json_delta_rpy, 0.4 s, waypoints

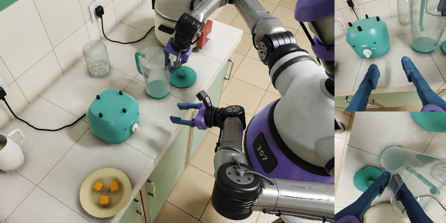R 359 -413 161, 23 -16 -96, 78 -55 28, 2. L 376 -232 115, 68 -60 -42, -64 -77 6, 46. Camera 566 348 948, -15 -58 -80, -97 24 0

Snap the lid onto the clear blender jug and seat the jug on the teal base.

{"right": {"position": {"x": -15.6, "y": -1.1, "z": 15.0}, "rotation": {"roll": 0.3, "pitch": -0.4, "yaw": 11.3}, "grip": 0.00}, "left": {"position": {"x": 0.1, "y": 0.0, "z": 0.3}}}
